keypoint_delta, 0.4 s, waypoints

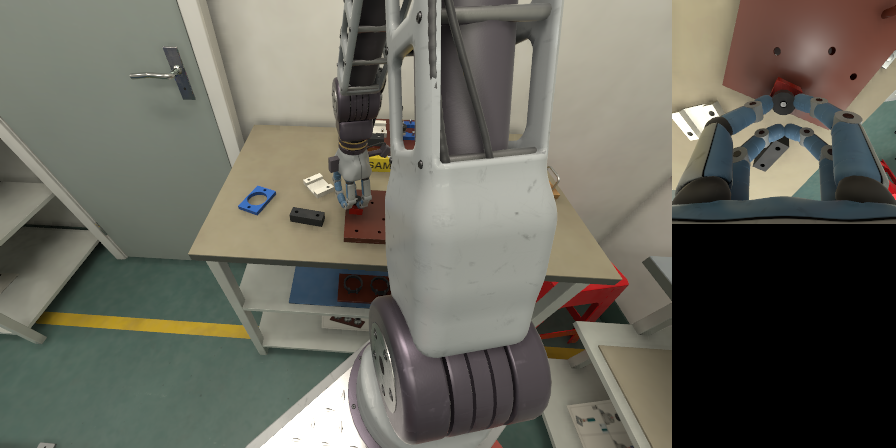R 35 484 520, 0 100 1, 39 1 -92, 21, tips 18 -18 147, 18 18 146, -18 6 142, -18 -6 142. Base. Camera 543, 0 74 67, 100 0 0

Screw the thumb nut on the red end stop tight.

R501501498493500502505500498t500499500i500501500m500501500r500499500 B500500500
